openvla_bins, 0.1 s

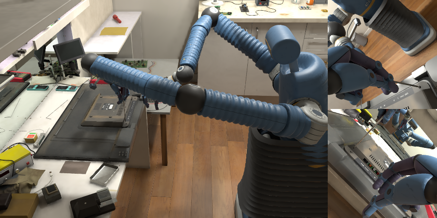R -57 -16 1696, -32 81 49, -95 -25 -19, 35, tips 15 17 144, 24 66 142, 7 66 142, -8 32 70. L -212 -39 1561, 1 75 66, -99 9 -9, 0, tips 16 -48 143, 24 -38 141, 7 -46 142, -9 -36 58. Camera 952, -3 -85 -52

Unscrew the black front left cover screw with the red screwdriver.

128 128 128 128 128 128 76 128 128 128 128 128 128 128 128 128 128 128 128 128 128 128 128 128 128 0 128 128 128 128 128 128 128 128 128 128 128 128
